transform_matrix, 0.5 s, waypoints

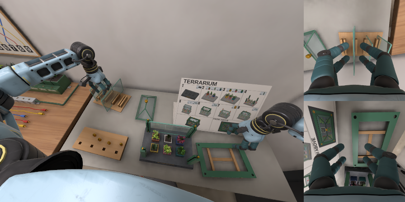R 385 -316 121, 1 0 -100, -97 -23 -1, 46, tips 19 -31 131, 19 31 131, -19 30 131, -19 -30 131. L 464 397 177, 0 -1 -100, 13 99 -1, 24, tips 19 20 131, 19 -20 131, -19 -20 131, -19 20 131. Base. Head 15 53. Camera 125 20 635, 58 15 -80, 26 -97 0
right matrix: 0.235 -0.972 0.006 0.385 -0.972 -0.235 0.004 -0.316 -0.002 -0.007 -1.000 0.121; gripper: 0.046; thumb: 0.019 -0.031 0.131; index: 0.019 0.031 0.131; middle: -0.019 0.030 0.131; ring: -0.019 -0.030 0.131
left matrix: -0.991 0.132 -0.004 0.464 0.132 0.991 -0.006 0.397 0.003 -0.006 -1.000 0.177; gripper: 0.024; thumb: 0.019 0.020 0.131; index: 0.019 -0.020 0.131; middle: -0.019 -0.020 0.131; ring: -0.019 0.020 0.131
base: 0.000 0.000 0.000
head: 0.259 0.925

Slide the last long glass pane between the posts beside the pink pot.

right matrix: 0.235 -0.972 0.005 0.384 -0.972 -0.235 0.004 -0.317 -0.003 -0.006 -1.000 0.121; gripper: 0.045
left matrix: -0.992 0.125 -0.001 0.464 0.125 0.992 0.001 0.397 0.001 0.001 -1.000 0.122; thumb: 0.019 0.021 0.131; ring: -0.019 0.021 0.131
